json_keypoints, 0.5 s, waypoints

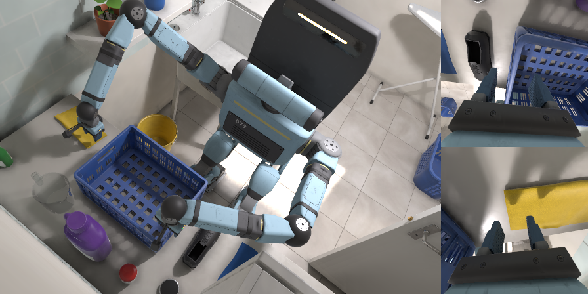R 529 -550 922, -2 -5 -100, -1 -100 5, 44. L 665 -24 1059, 0 0 -100, 0 -100 0, 60. Camera 935 115 2107, -52 -15 -84, -56 80 20
{"right": {"points": [532.1, -543.4, 1041.3, 529.7, -518.0, 919.8, 528.9, -581.8, 923.2]}, "left": {"points": [665.4, -23.8, 1178.7, 665.4, -63.8, 1058.8, 665.4, 16.2, 1058.7]}}

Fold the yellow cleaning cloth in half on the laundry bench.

{"right": {"points": [534.2, -541.6, 1029.9, 536.7, -514.8, 908.7, 530.1, -578.3, 911.3]}, "left": {"points": [665.4, -23.7, 1179.4, 665.5, -63.7, 1059.4, 665.4, 16.3, 1059.4]}}
